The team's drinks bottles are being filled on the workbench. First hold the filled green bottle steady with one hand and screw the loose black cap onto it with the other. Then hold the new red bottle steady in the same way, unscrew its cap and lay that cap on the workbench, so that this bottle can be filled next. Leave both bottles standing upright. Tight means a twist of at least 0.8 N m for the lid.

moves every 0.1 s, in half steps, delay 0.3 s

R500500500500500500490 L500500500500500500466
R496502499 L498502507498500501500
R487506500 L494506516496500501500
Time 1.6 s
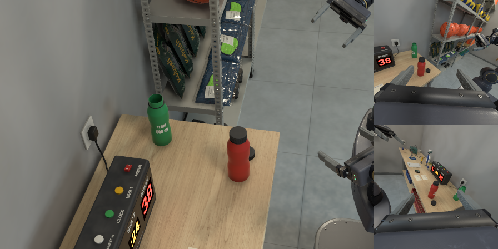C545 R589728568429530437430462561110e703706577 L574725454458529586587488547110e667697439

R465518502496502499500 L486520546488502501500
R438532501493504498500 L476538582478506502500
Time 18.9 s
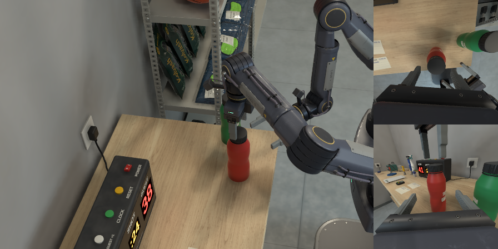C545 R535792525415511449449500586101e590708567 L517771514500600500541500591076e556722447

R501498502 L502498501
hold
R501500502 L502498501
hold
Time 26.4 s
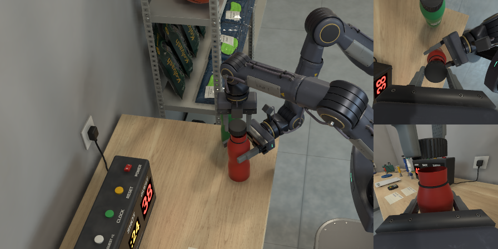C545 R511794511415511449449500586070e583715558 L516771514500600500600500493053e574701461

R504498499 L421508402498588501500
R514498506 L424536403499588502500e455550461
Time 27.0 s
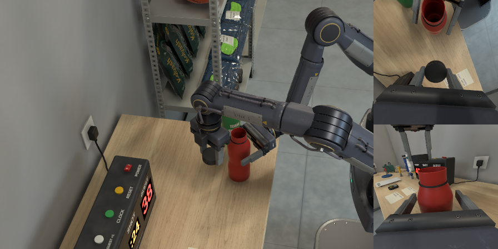C545 R512794512415511449449500586100e583715558 L494776486500600500562500421053e565710452

R581472549507502488500 L492634488499514502500
R568462541514504477500 L502622499
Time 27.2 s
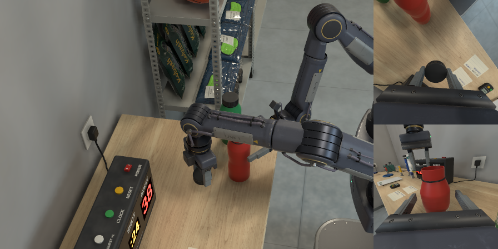C545 R519793515415511449449500586100e585713560 L488788479501600500542500409053e560717448

R561454536518504468500 L502612501e472552496
R558450535519506465500 L502580499
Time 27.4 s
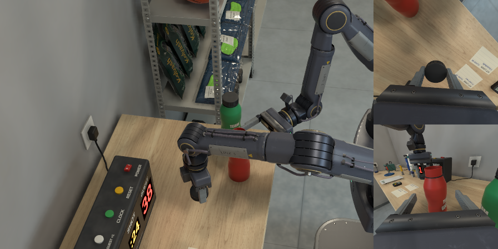C545 R528791521414514450450500586100e589709564 L485802476500600500532500405053e556723446

R558452535519506465500 L502556501
R548464528514504471500 L502526501
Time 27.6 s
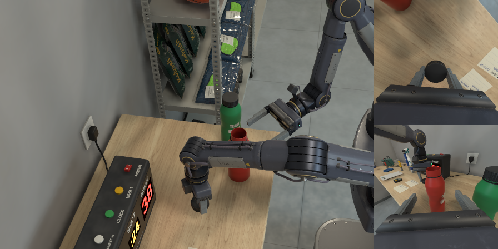C545 R533788524415521451450500587100e599701567 L485812476500600499532499405053e553727446

R531476520511502480500 L502510501500500500523
R515488510507502490500
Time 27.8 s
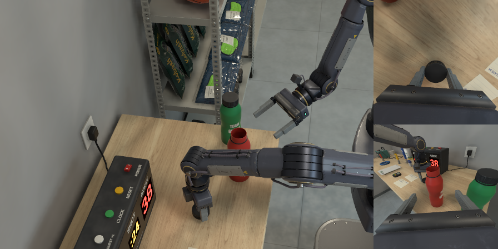C545 R540782528418538456453500588100e614692571 L485822475500600499532499405053e551732445

hold
hold
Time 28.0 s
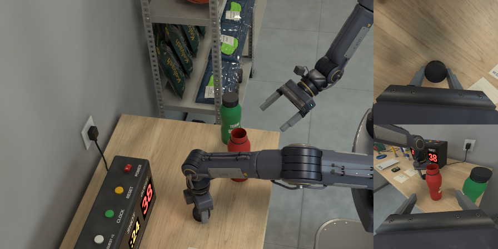C545 R544779530421545458454500589100e628688575 L486825476500600499532499405053e550733445

hold
hold
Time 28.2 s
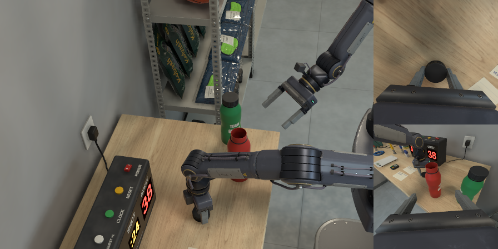C545 R545778532423550461454500589100e634687577 L485825476500600499532499405055e550734445

hold
hold
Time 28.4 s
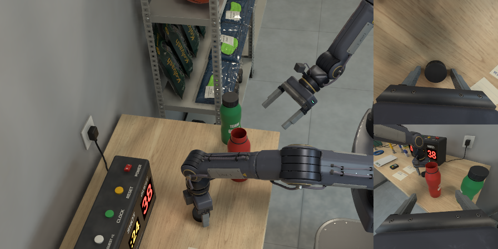C545 R545778532423550461454500589100e634687577 L485825476500600499532499405076e550734445

L502486499
L502470499501500502500
L504450501501500510500
L508438500502500522500
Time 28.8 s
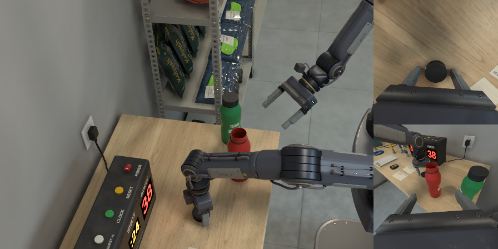C545 R545778532423550461454500589100e634687577 L485825476500600499532499405076e550734445

L512434499504500543500
L515438496507500558500
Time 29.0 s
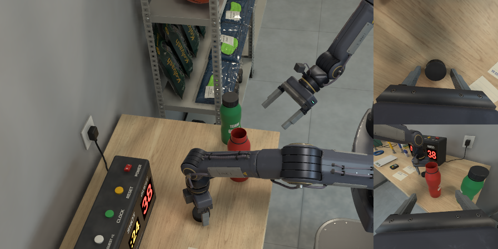C545 R545778532423550461454500589100e634687577 L485822476499600499532500405076e551732445

L520438496507500567500
L520440498507500567500
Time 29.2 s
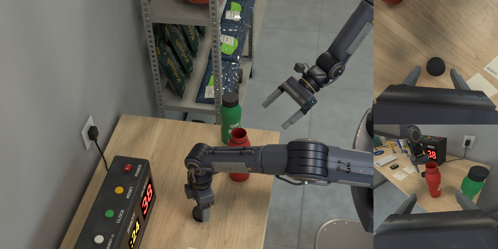C545 R545778532423550461454500589100e634687577 L486818476495600500532501405076e555726443

L518452503507502554500e567432537
L514466506507502538500
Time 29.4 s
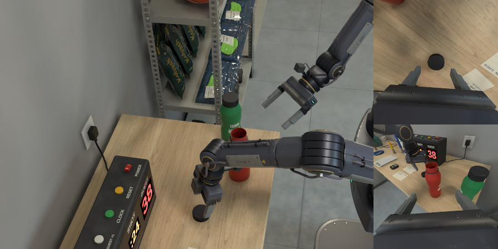C545 R545778532423550461454500589100e634687577 L487812475478598501531508405076e563715440

L509482504
L505492503502500506500
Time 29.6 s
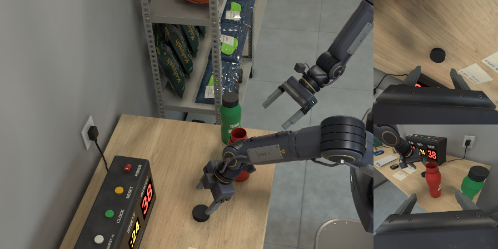C545 R545778532423550461454500589100e634687577 L489804474450586504527520406076e572705442

hold
hold
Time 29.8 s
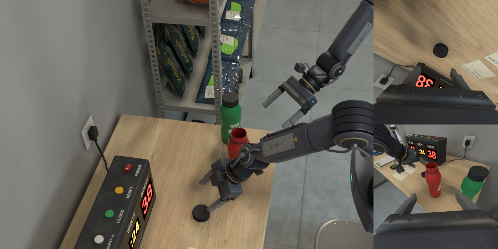C545 R545778532423550461454500589100e634687577 L490800475438578506523526406076e577700446

hold
hold
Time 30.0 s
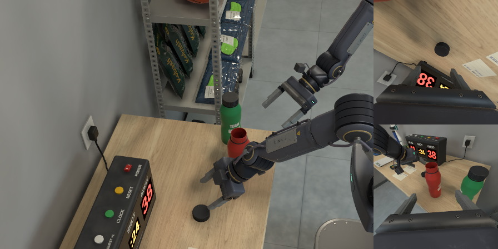C545 R545778532423550461454500589100e634687577 L491799475436577507522527406076e579699447

hold
hold
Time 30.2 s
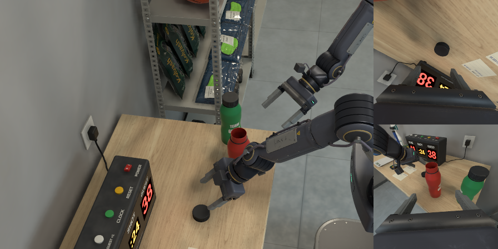C545 R545778532423550461454500589100e634687577 L491799475436577507522527406076e579699448

hold
hold
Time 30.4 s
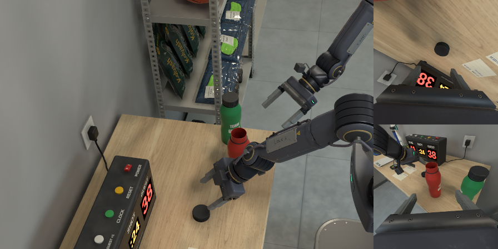C545 R545778532423550461454500589100e634687577 L491799475436577507522527406076e579699448

hold
hold
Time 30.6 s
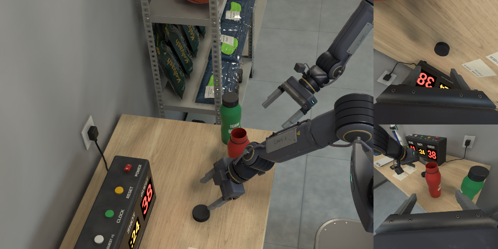C545 R545778532423550461454500589100e634687577 L491799475436577507522527406076e579699448

hold
hold
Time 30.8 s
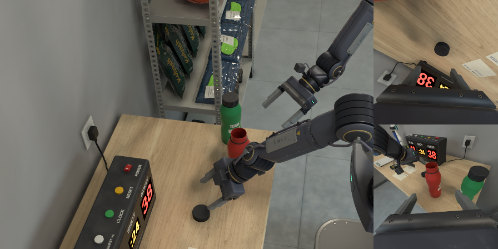C545 R545778532423550461454500589100e634687577 L491799475436577507522527406076e579699448

done
